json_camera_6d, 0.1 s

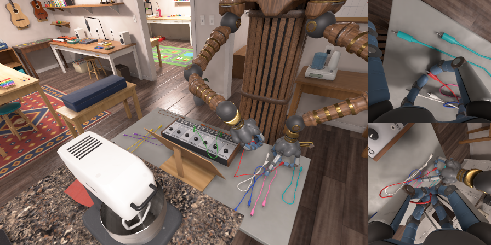R 345 104 920, 63 53 57, 69 -5 -72, 3, tips 0 -11 177, 15 0 178, -2 12 178, -9 0 178. L 560 231 1084, 9 80 59, 56 45 -69, 16, tips 0 17 163, 146 0 158, 0 -19 163, -146 0 157. Base. Camera 879, -9 -80 -59
{"right": {"position": [0.345, 0.104, 0.920], "rotation": [0.353, -0.844, 0.403, 0.692, -0.053, -0.719], "gripper": 0.003, "thumb": [0.000, -0.011, 0.177], "index": [0.015, 0.000, 0.178], "middle": [-0.002, 0.012, 0.178], "ring": [-0.009, 0.000, 0.178]}, "left": {"position": [0.560, 0.231, 1.084], "rotation": [0.824, -0.393, 0.408, 0.560, 0.452, -0.694], "gripper": 0.016, "thumb": [0.000, 0.017, 0.163], "index": [0.146, 0.000, 0.158], "middle": [0.000, -0.019, 0.163], "ring": [-0.146, 0.000, 0.157]}, "base": [0.000, 0.000, 0.000]}

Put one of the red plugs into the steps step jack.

{"right": {"position": [0.346, 0.103, 0.920], "rotation": [0.353, -0.844, 0.403, 0.693, -0.053, -0.719], "gripper": 0.000, "thumb": [-0.001, 0.018, 0.156], "index": [-0.034, -0.001, 0.132], "middle": [0.012, -0.032, 0.139], "ring": [0.030, 0.001, 0.146]}, "left": {"position": [0.560, 0.231, 1.084], "rotation": [0.823, -0.393, 0.409, 0.561, 0.452, -0.694], "gripper": 0.008, "thumb": [0.000, 0.012, 0.163], "index": [0.146, 0.000, 0.158], "middle": [0.000, -0.014, 0.163], "ring": [-0.145, 0.000, 0.158]}, "base": [0.000, 0.000, 0.000]}
